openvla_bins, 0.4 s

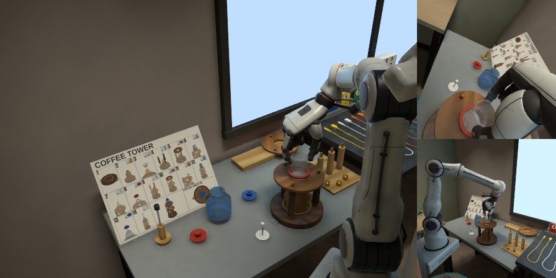R 305 62 1208, 8 86 50, -99 14 -9, 31, tips 21 31 177, 21 102 178, 9 64 89, -14 61 80, -31 59 72. Base. Camera 935, -7 -85 -52

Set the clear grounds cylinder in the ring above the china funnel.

129 133 131 128 128 128 30 128 128 128 128 128 128 128 128 128 128 128 128 128 128 128 128 128 128
